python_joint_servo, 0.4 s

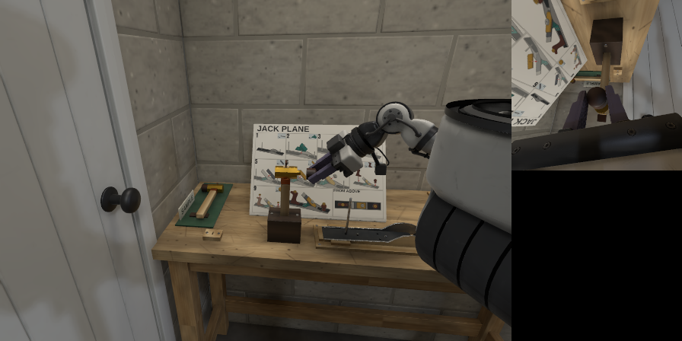R joints 105 67 -74 124 -86 71 139, 647 -209 1014, 61 39 -69, -71 65 -27, 28. Torso joints 670. Base. Camera 208 273 1294, 76 -52 -39, -57 -82 -1
arm.servo_j([1.841, 1.167, -1.286, 2.161, -1.509, 1.248, 2.433])
arm.gripper.move(0.028)
torso.move(0.670)
base.move(0.000, 0.000, 0.000)

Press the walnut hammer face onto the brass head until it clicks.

arm.servo_j([1.830, 1.172, -1.285, 2.168, -1.515, 1.243, 2.452])
arm.gripper.move(0.000)
